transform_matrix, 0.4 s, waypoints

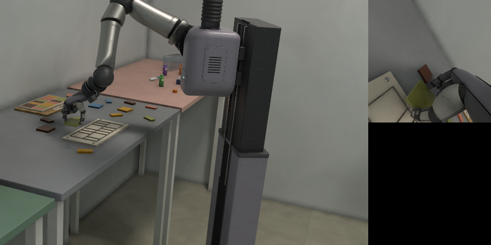R 479 -108 52, 1 -10 -99, 92 -40 5, 29, tips 13 10 104, 12 65 105, 5 38 53, -9 36 47. Base. Camera 471 1589 605, -21 -93 -30, -98 19 9
matrix: 0.401 0.916 0.015 0.479 0.912 -0.397 -0.101 -0.108 -0.087 0.054 -0.995 0.052; gripper: 0.029; thumb: 0.013 0.010 0.104; index: 0.012 0.065 0.105; middle: 0.005 0.038 0.053; ring: -0.009 0.036 0.047
base: 0.000 0.000 0.000

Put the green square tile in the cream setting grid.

matrix: 0.502 0.865 0.011 0.456 0.858 -0.496 -0.131 -0.071 -0.108 0.075 -0.991 0.047; gripper: 0.014; thumb: 0.013 0.024 0.103; index: 0.013 0.051 0.103; middle: 0.005 0.037 0.053; ring: -0.008 0.035 0.047
